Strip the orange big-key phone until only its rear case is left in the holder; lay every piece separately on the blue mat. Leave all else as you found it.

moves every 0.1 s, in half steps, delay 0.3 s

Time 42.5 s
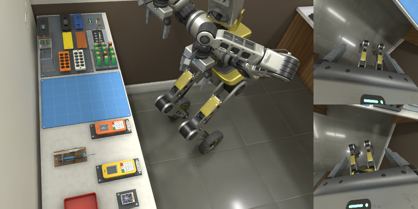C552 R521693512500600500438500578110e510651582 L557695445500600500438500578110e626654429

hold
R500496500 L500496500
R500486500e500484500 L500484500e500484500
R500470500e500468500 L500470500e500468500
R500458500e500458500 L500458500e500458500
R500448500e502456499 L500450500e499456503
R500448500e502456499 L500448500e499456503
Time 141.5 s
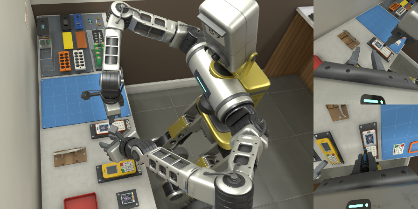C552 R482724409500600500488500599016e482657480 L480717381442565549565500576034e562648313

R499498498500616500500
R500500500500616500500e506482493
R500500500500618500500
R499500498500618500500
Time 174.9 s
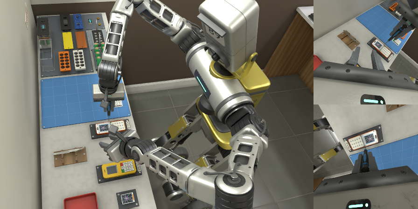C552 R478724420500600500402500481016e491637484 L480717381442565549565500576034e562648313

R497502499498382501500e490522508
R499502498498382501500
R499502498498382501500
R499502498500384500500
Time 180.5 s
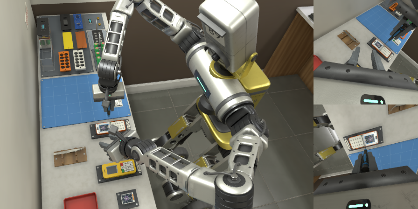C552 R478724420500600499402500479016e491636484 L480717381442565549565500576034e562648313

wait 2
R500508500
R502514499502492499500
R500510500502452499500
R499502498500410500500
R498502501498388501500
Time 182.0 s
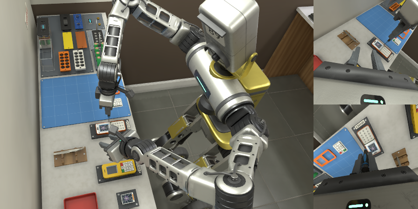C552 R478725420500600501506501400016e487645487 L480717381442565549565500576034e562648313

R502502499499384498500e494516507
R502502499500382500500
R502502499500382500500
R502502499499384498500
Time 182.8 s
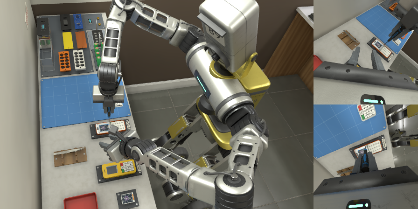C552 R479725419500600501598500522016e484653489 L480717381442565549565500576034e562648313

R501502502500382500500e498510505
R501502502500382500500
R501502502500384500500
R501502502499384498500
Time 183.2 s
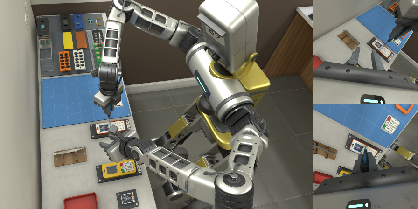C552 R479725420500600500547500588016e483656490 L480717381442565549565500576034e562648313

R501502502499384498500e499508503
R499502503500384500500
R498500501500390500500
R500496500500430500500
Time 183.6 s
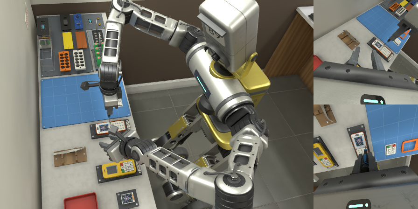C552 R479725420500600500463500593016e483659491 L480717381442565549565500576034e562648313

R500492500500482500500
R502492499500544500500
R502496499500592500500e503484497
R501498497502614499500
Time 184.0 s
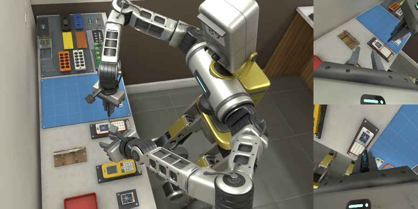C552 R479725420500600500410500544016e483660492 L480717381442565549565500576034e562648313

R501498497500616500500
R499500498500616500500
R499500498500616500500e503484497
R499500498500618500500
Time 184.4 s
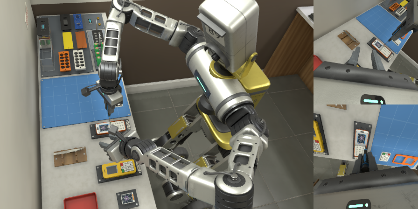C552 R479724420500600500456500590016e483658491 L480717381442565549565500576034e562648313

R499498498500618500500
R500500500500616500500e504484494
R499498498500616500500
R499498498500616500500
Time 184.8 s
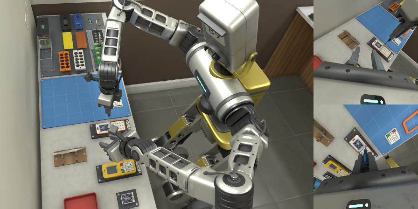C552 R479724420500600500541500591016e484655490 L480717381442565549565500576034e561648313

R497500499500616500500
R498500501502618499500e506482493
R498500501502618499500
R498498501501616502500
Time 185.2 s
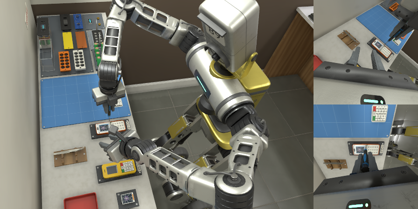C552 R479724419500600500592500539016e484653490 L480717381442565549565500576034e561648313

R498500501501616502500e507480495
R498500501500616500500
R498498501500618500500
R499498503500618500500e509476495
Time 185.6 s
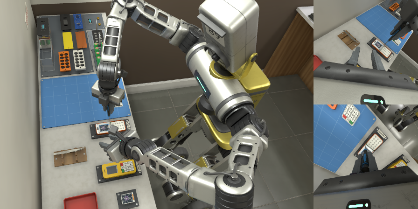C552 R478724419500600500589500455016e485649488 L480717381442565549565500576034e562648313

R501500502500616500500
R501500502500616500500
R501500502502616499500
R501498502500616500500
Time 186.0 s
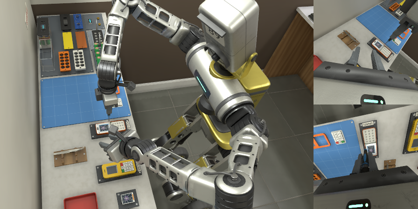C552 R478724420500600500512500401016e487643487 L480717381442565549565500576034e561648313

R501498502500618500500e507488495
R503500501500618500500
R503500501502608499500
R500500500500568500500
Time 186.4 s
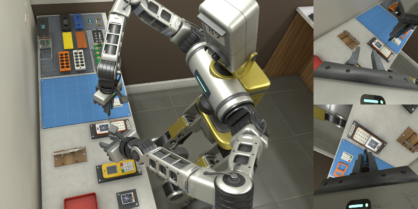C552 R478723420500600500441500419016e489640486 L480717381442565549565500576034e561648313

R500500500500526500500
hold
hold
hold
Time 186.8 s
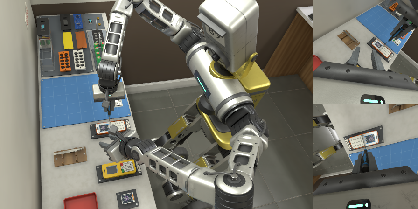C552 R478723420500600500402500479016e491637484 L480717381442565549565500576034e561648313

R500506500
R501514502500490500500
R498512501500450500500
R497504499500408500500
R497502499500388500500
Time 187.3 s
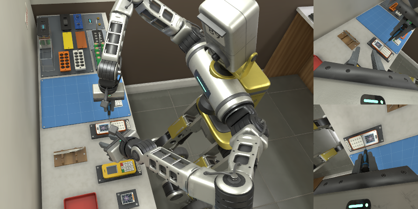C552 R479724420500600500402500481016e490637484 L480717381442565549565500576034e562648313

R497502499498382501500
R497502499498382501500
R499502498500382500500
R499502498500382500500e493518505
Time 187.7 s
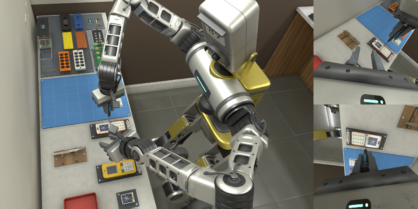C552 R478725420500600501427501431016e488642485 L480717381442565549565500576034e562648313

R499502498500382500500
R500502500499382498500
R502502499499382498500
R502502499500384500500e495516504
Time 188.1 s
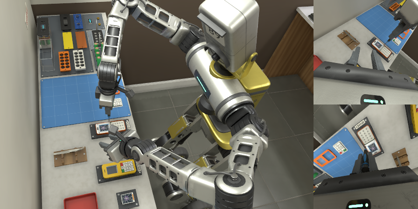C552 R478725420500600500517500401016e486647488 L480717381442565549565500576034e562648313

R502502499500384500500
R502502499500382500500
R502502499499382498500e495514504
R502502499499382498500
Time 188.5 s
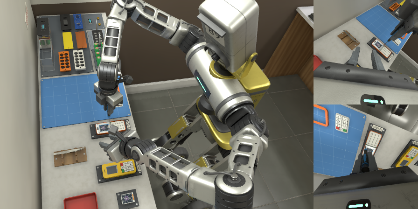C552 R478725420500600500580500440016e485650489 L480717381442565549565500576034e562648313

R502502499500384500500
R501502502500384500500
R501500502500382500500e498512505
R501500502500382500500
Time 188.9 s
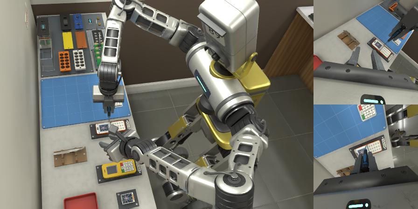C552 R479725419500600500597500523016e484654489 L480717381442565549565500576034e561648313

R501500502500384500500
R501500502500384500500e499508503
R501500502500382500500
R501500502500382500500
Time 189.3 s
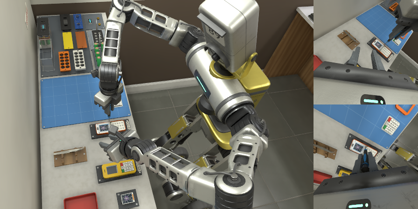C552 R479725420500600500545500589016e483657490 L480717381442565549565500576034e561648313

R499502503502382499500
R498500501502382499500e498506501
R498500501502392499500
R500496500500432500500
